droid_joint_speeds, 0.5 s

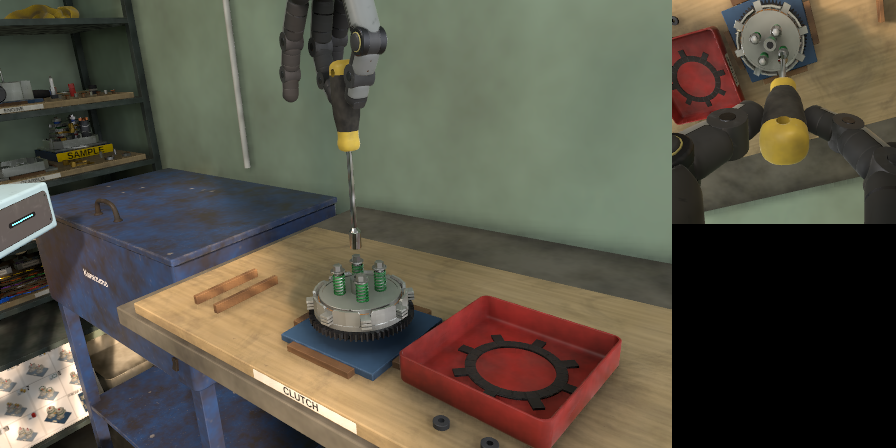R joints 21 21 30 96 -11 66 -108, 696 27 327, 0 0 -100, -50 87 0, 26, tips 0 -26 175, 30 94 176, 0 24 177, -30 94 176. Torso joints 497. Camera 723 -590 371, -7 94 -32, 100 5 -7

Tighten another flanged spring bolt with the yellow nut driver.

[0.02, 0.02, 0.03, 0.03, -0.02, -0.03, -0.09, 0.93, 0.000, 0.000, 0.000, 0.000, 0.000, 0.000, 0.000, 0.000, 0.000, 0.000, 0.000, 0.000, 0.000]
